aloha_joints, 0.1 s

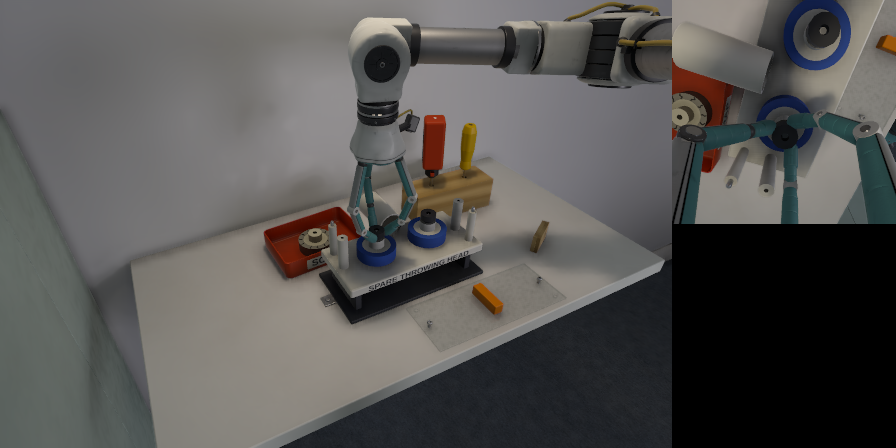R joints 35 73 -34 105 -103 95 80, 430 -397 124, 0 0 -100, -56 83 0, 20, tips 0 -16 199, 17 1 198, -10 14 198. Torso joints 439. Base. Camera 260 207 586, 31 -75 -58, -94 -35 -4
[0.603, 1.277, -0.595, 1.828, -1.806, 1.650, 1.394, 0.12, 0.000, -0.016, 0.199, 0.017, 0.001, 0.198, -0.010, 0.014, 0.198, 0.439, 0.000, 0.000, 0.000]

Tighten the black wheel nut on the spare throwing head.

[0.595, 1.273, -0.583, 1.828, -1.808, 1.657, 1.642, 0.03, 0.000, -0.001, 0.194, -0.007, 0.004, 0.191, -0.001, -0.008, 0.191, 0.439, 0.000, 0.000, 0.001]
